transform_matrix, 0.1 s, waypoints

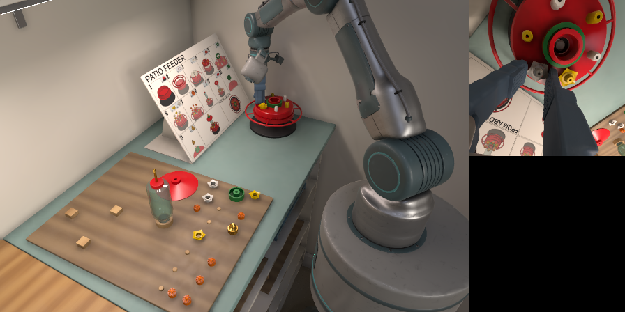R 520 -353 101, -10 12 -99, -52 84 16, 29. Base. Camera 64 645 694, 39 -69 -61, -88 -48 -1
matrix: -0.850 -0.517 -0.104 0.520 -0.527 0.841 0.122 -0.353 0.025 0.159 -0.987 0.101; gripper: 0.029
base: 0.000 0.000 0.000

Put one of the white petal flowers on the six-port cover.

matrix: -0.849 -0.518 -0.105 0.520 -0.528 0.840 0.125 -0.353 0.024 0.162 -0.986 0.101; gripper: 0.037
